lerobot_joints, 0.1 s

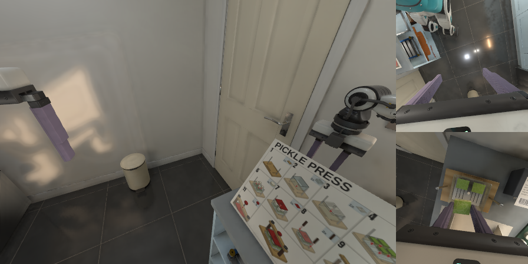R joints 112 56 -112 77 -77 86 72, 530 -405 161, 5 3 -100, -81 -58 -6, 52. L joints 150 65 -118 104 -60 111 -125, 361 354 333, 0 0 -100, -29 96 0, 128. Torso joints 388. Base. Camera 160 3 521, 86 3 -51, 3 -100 0
{"right_j1.pos": 112.3, "right_j2.pos": 56.1, "right_j3.pos": -112.2, "right_j4.pos": 76.8, "right_j5.pos": -76.5, "right_j6.pos": 86.4, "right_j7.pos": 72.4, "right_grip.pos": 41, "left_j1.pos": 150.1, "left_j2.pos": 64.5, "left_j3.pos": -118.1, "left_j4.pos": 103.8, "left_j5.pos": -60.0, "left_j6.pos": 110.6, "left_j7.pos": -124.6, "left_grip.pos": 100, "t1.pos": 387.9, "forward.pos": 0.0, "left.pos": 0.0, "turn_left.pos": 0.0}

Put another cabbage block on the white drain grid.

{"right_j1.pos": 109.3, "right_j2.pos": 55.7, "right_j3.pos": -112.6, "right_j4.pos": 76.3, "right_j5.pos": -77.2, "right_j6.pos": 82.5, "right_j7.pos": 76.7, "right_grip.pos": 40, "left_j1.pos": 150.1, "left_j2.pos": 64.6, "left_j3.pos": -118.1, "left_j4.pos": 103.8, "left_j5.pos": -60.0, "left_j6.pos": 110.6, "left_j7.pos": -124.6, "left_grip.pos": 100, "t1.pos": 387.9, "forward.pos": 0.0, "left.pos": 0.0, "turn_left.pos": 0.0}
